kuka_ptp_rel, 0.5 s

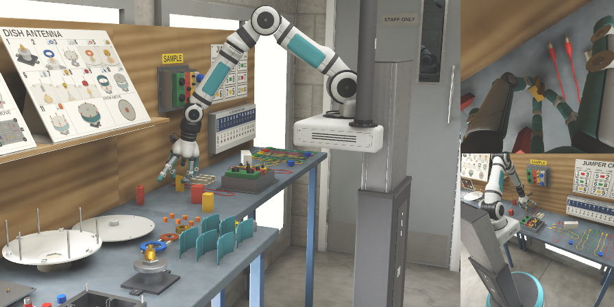R joints -24 45 102 -13 21 -155, 603 221 54, 23 1 -97, -95 -20 -22, 28, tips 0 -22 147, 112 -36 130, 13 18 147, -13 18 147, -112 -36 130. Torso joints 778. Base. Camera -515 1938 540, 46 -87 -19, -88 -47 0

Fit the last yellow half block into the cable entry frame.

PTP_REL {A1 -0.27, A2 -4.97, A3 2.51, A4 1.16, A5 2.41, A6 -1.02}
GRIP(13.0)
SET_index({index_x -6.5, index_y 2.9, index_z 5.3})
SET_middle({middle_x -0.2, middle_y -1.0, middle_z -0.4})
SET_little({little_x 6.6, little_y 2.1, little_z 4.6})
